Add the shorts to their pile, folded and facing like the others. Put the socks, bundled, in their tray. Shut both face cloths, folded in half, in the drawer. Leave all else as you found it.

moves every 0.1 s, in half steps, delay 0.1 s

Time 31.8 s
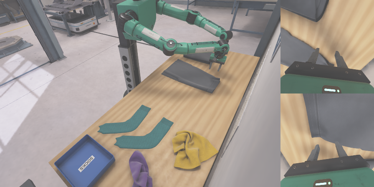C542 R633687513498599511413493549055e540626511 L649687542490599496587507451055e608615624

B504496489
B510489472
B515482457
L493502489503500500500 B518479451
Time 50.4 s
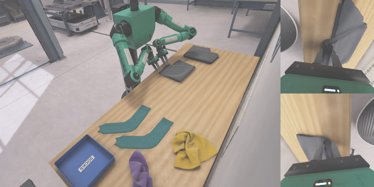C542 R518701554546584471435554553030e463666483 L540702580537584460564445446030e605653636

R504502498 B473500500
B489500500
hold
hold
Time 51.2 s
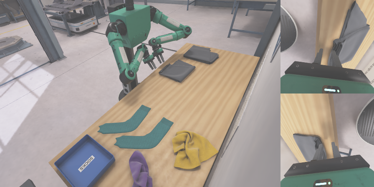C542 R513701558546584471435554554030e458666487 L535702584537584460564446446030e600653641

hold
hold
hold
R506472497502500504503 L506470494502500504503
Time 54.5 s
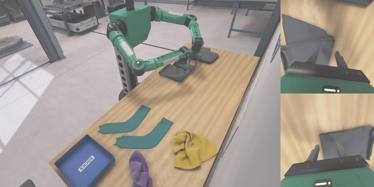C542 R566696517493600505424492564056e481647485 L600697554493600506576509436056e610628643

R501560494500500500497e501518510 L501560503
R500550496 L501552503
R501524498 L499524502
R499512502 L497512501
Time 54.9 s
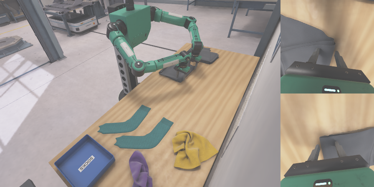C542 R567706515493600505424491564053e481650487 L601707554493600506576509436053e609633642

R496510502 L497510501
R497512501 L497512501
R498512499 L499512502
hold
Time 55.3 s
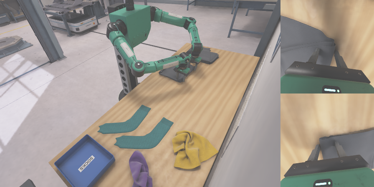C542 R567709516493600505423491564053e481651487 L600709554493600506576509436053e608634642

hold
hold
R496506502500500500495 L496506502500500500495
R495506504498500499489 L495504504499500497489
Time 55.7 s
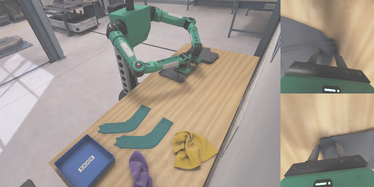C542 R567709516493600506424491564053e481651487 L600709554493600506576509436052e608634642

R494506503 L495504504
R495506501498500499491 L496506502498500499492
R494506503 L495506504
R495508501500500500494 L497506505501500498492
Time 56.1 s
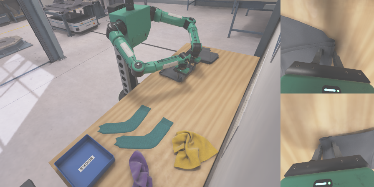C542 R566708516494600505423492564035e480651487 L599709555493600505576508436036e608634643

R494508503 L495506504
R494508503498502499492 L494508506498500499492
R494508503 L493508508
R494508503498500499490 L493508508500500500492
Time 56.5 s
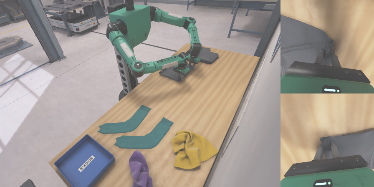C542 R565708517494600505424492564026e479651487 L599709555494600504576507436025e608634644

R493508505500500500490
R494512503500500500490 L497510505501500498490
R492512502 L496510507501500498492
R492512502497500501491 L498510508500498500494
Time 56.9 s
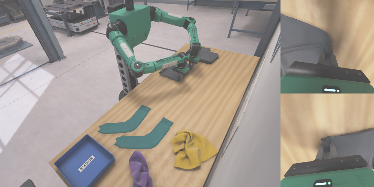C542 R565708518495600505423493564018e479651487 L598709556494600504576507436013e608634644

R494512503 L498510508
R491512504500500500492 L495510509501500498494
R491512504 L495510509501500498495
R491512504 L495510509503500499495
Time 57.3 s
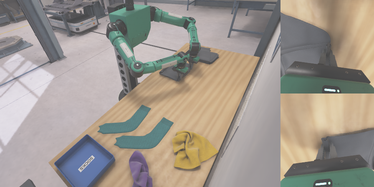C542 R564708518496600505423493564016e478652486 L597709556495600503577506436009e609634645

L497510510503500499495
L498510508
hold
hold
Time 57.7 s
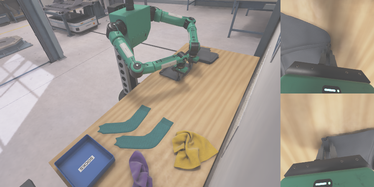C542 R564708518496600505423493564016e478652486 L597709556495600504577506436009e609634645

R492496502497500501500 L496494507501500498500
R488480505497500498500 L494478510499500497500e505486507
R490466506497502498500 L494462510498500496500e507478509
R490452506497502498500 L490452508498500496500e507476509
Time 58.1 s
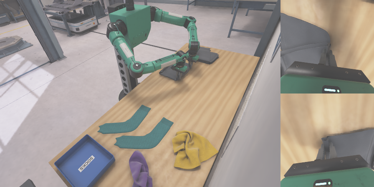C542 R563703519497600503424496564015e477650485 L596703558497600502577504436008e610632647

R487442506497500498500 L489444510
R485436510 L487436511499500497500
R484432511498500499500 L483430513
R484428511 L485426514498500499500
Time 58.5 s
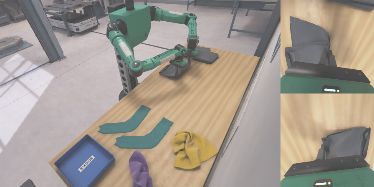C542 R560691521498600501423498564015e477645482 L593691560498600501577502436008e611626650

R484424511499500497500 L484426516498500499500
R483426513e506452482 L482426515499500497500
R484426511498500499500e508436479 L483426513e507462504
R485424510498500499500e507432481 L487426511499500497500
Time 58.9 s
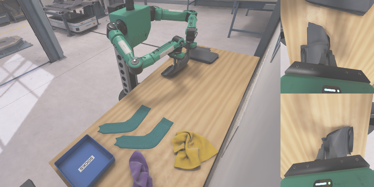C542 R557672524500600500423500564015e477635479 L590673563500600500577500436008e613618653

R488426509e507430483 L489426510
R490426508e508426486 L490428508
R493428505e506430490 L491430507
R494428503e507440495 L493428505
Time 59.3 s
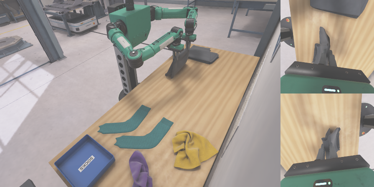C542 R555658525500600500423500564015e478620475 L588659564500600500577499436008e613611653

R494428503e506434497 L493428505
R494426503e505434499 L493428505
R494426503e503436499 L494428506e499478495
R494434506e500434500 L494434506e498476492
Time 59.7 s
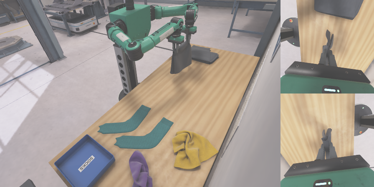C542 R554643526500600500423500564015e479605475 L587643565500600499577499436008e613604653

R496458502e499454502 L495460504e499478495
hold
L497498501
hold
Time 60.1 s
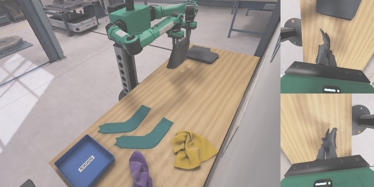C542 R554638526500600500423500564015e479599475 L587638565500600500577500436008e613601653

hold
hold
hold
hold
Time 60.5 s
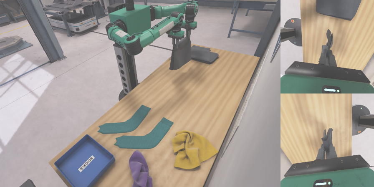C542 R554638526500600500423500564015e479599475 L587638565500600500577500436008e613601653

R497498501
hold
hold
hold
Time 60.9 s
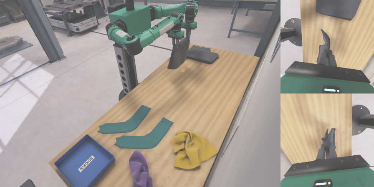C542 R554638526500600500423500564015e479599475 L587638565500600500577500436008e613601653

hold
hold
hold
hold
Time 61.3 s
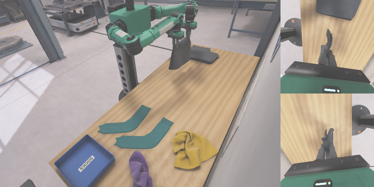C542 R554638526500600500423500564015e479599475 L587638565500600500577500436008e613601653

hold
hold
hold
hold
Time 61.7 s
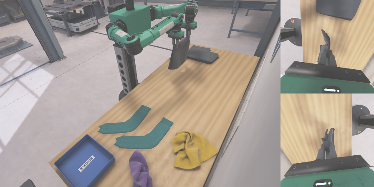C542 R554638526500600500423500564015e479599475 L587638565500600500577500436008e613601653

hold
hold
hold
hold
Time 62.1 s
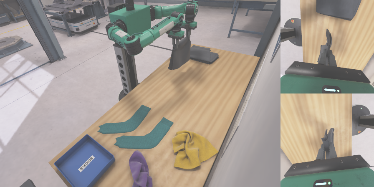C542 R554638526500600500423500564015e479599475 L587638565500600500577500436008e613601653

hold
hold
hold
hold
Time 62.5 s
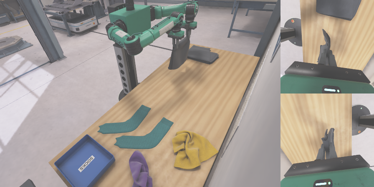C542 R554638526500600500423500564015e479599475 L587638565500600500577500436008e613601653

hold
hold
hold
hold
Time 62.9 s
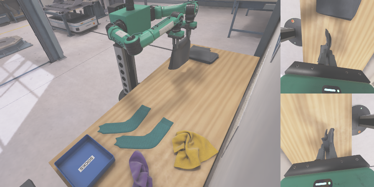C542 R554638526500600500423500564015e479599475 L587638565500600500577500436008e613601653

hold
hold
hold
hold
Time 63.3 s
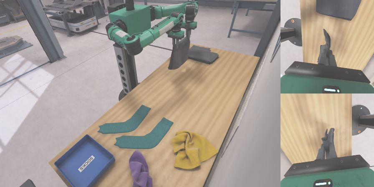C542 R554638526500600500423500564015e479599475 L587638565500600500577500436008e613601653

hold
hold
hold
B499505498
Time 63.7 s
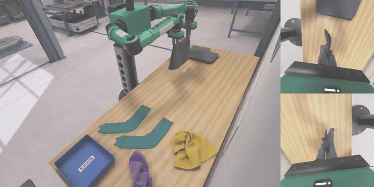C542 R554638526500600500423500564015e479599475 L587638565500600500577500436008e613601653

B497513495
B495522492
B493530489
B491538485
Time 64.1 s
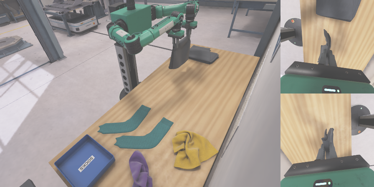C542 R556638532500600500425500566015e479599482 L590638570500600500575500434008e618601657

B489546483
B488552480
B487557478
B487562477
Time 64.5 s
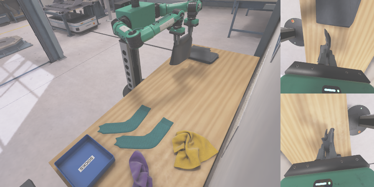C542 R562638549500600500430500571015e481599502 L598638585500600500571500429008e630601668

B486565476
B486566475
B485566475
B485565475
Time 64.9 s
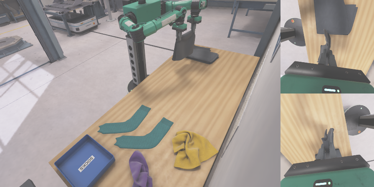C542 R569638566500600500435500576015e486599527 L608638599500600500566500425008e648601681

B486563476
B487560478
B488556479
B489550481
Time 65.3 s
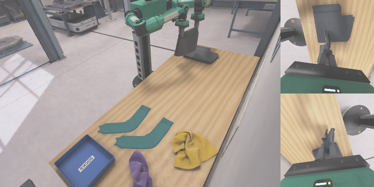C542 R578638583500600500440500580015e492600550 L619638613500600500560500420008e664601692

B490542484
B492535487
B494527490
B496518493
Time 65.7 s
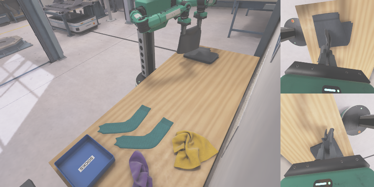C542 R584638592500600500444500583015e496600563 L626638621500600500557500418008e674601698

B498509496
hold
hold
hold
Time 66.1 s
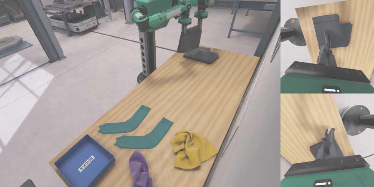C542 R584638593500600500444500583015e497600565 L626638622500600500556500417008e676601698

hold
R499498504 L499498504
hold
hold
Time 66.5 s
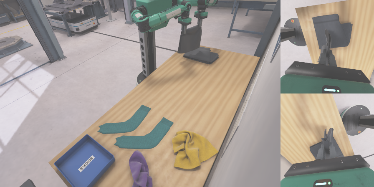C542 R584638593500600500444500583015e497600565 L627638622500600500556500417008e676601698

hold
hold
hold
hold
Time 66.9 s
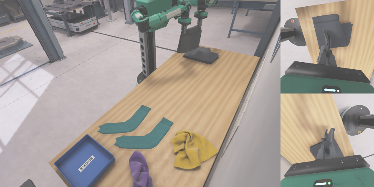C542 R584638593500600500444500583015e497600565 L626638622500600500556500417008e676601698

hold
hold
hold
hold
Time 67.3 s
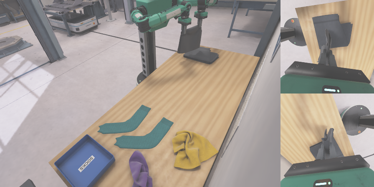C542 R584638593500600500444500583015e497600565 L626638622500600500556500417008e676601698

hold
hold
hold
hold
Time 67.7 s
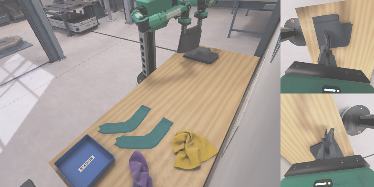C542 R584638593500600500444500583015e497600565 L626638622500600500556500417008e676601698

hold
hold
hold
hold
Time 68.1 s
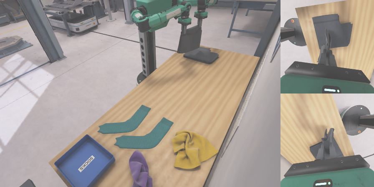C542 R584638593500600500444500583015e497600565 L626638622500600500556500417008e676601698

hold
hold
hold
hold
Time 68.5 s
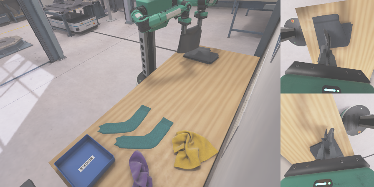C542 R584638593500600500444500583015e497600565 L626638622500600500556500417008e676601698

hold
hold
hold
hold
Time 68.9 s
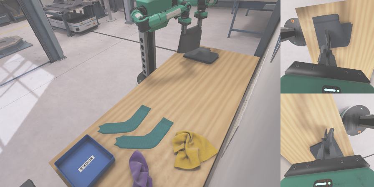C542 R584638593500600500444500583015e497600565 L626638622500600500556500417008e676601698

hold
hold
hold
hold
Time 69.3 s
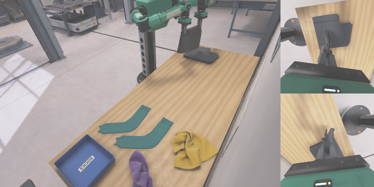C542 R584638593500600500444500583015e497600565 L626638622500600500556500417008e676601698

hold
hold
hold
hold
hold
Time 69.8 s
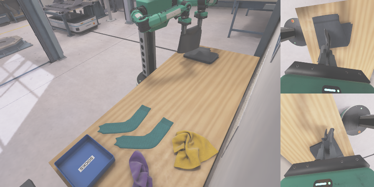C542 R584638593500600500444500583015e497600565 L626638622500600500556500417008e676601698

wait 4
R516498527500512500500 L523498506500512500500
R534498552500526500500 L547498508500526500500
R544498563500530500500 L559498511500530500500
R544496563500530500500 L557498512500530498500
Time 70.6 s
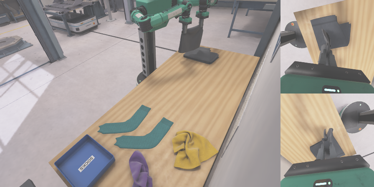C542 R589638600500600500455500589015e506599567 L633638622500600500545500411008e678602703

R540496560500530498500 L553498509500530498500
R538496559500530498500 L552498507500530498500
R539498557502530499500e560490526 L551498509500530498500
R540498560502530500500 L553498509500530500500
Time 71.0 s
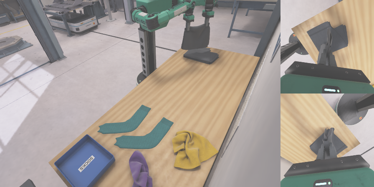C542 R599638613500600500477500597014e519597572 L646639624500600500524500403008e679603710

R540498560500530500500 L555498510500530500500
R538498559500528498500 L553498509500530498500
R539498557500528498500 L549498509499530498500e503494519
R539500557500530498490 L544498507499530498500e503494519
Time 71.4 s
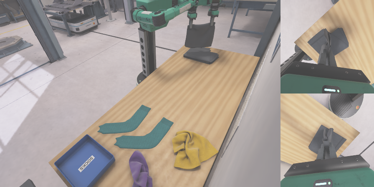C542 R609638626500600500499500600014e532596579 L658639626500600500501500400008e681603715

R539502556500528500500 L539500510500528498500e503506513
R540502554500524500494 L534502511500526498500e502508509
R538506553500524498494 L528506511500524500500e502504515
R539506551500524498494 L526506513500524500500
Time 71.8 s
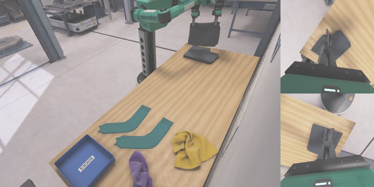C542 R618639638499600500520501598012e543595587 L667640628500600500480500402008e681604719

R539504551500524498500 L524504512500524498500
R540506552500524498500 L524506512500524498500
R540508552500524500500 L524506510500524498500
R540508552500524500500e543498550 L524506510500526500500
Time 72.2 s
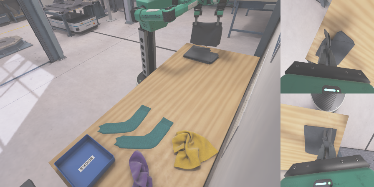C542 R628641649500600500538501593012e554595598 L674642631500600500462500407008e682605722

R540506554500526498500e540496552 L524506512500526500500
R538504553500526498500 L524504512500524500500
R539506551500524498500 L524504512500524498500
R538506547500522498500 L522504510499522498500
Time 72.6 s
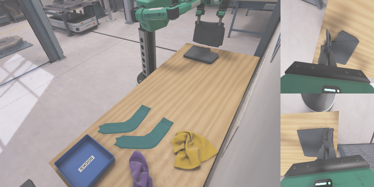C542 R638643661499600500555501583012e563595609 L680644633500600500445500416008e682606725

R521504530500514498500 L513502505498514500500
hold
L497496497500500498500
R492496500
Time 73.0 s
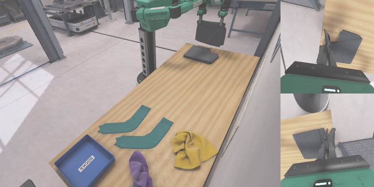C542 R642644666500600499562500578012e565595613 L683645635499600500438499421008e682606726

hold
hold
hold
hold
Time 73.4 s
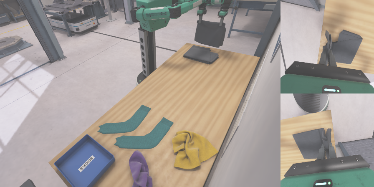C542 R642644666500600499562500578012e565595614 L682645635500600500438500421008e682606726

hold
hold
hold
hold
